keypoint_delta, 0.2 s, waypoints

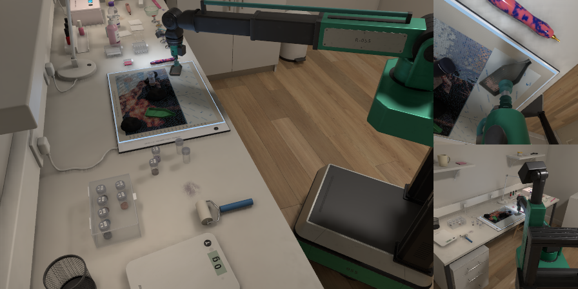R -166 719 1288, 0 100 0, 46 0 89, 40. Camera 752, 0 67 74, 100 0 0

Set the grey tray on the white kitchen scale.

R499512499500500500500500500
